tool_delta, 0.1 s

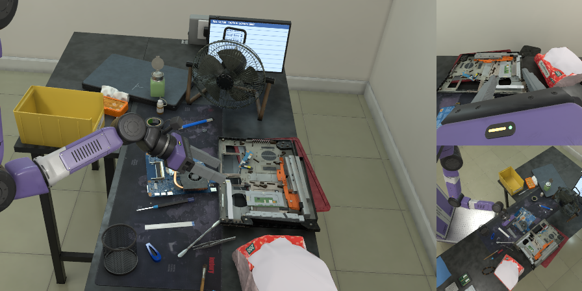R 61 873 1002, 87 50 6, 16 -16 -97, 68. Camera 1020, 5 62 78, 100 -7 0

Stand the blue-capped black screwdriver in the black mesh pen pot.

R466489473508497500500
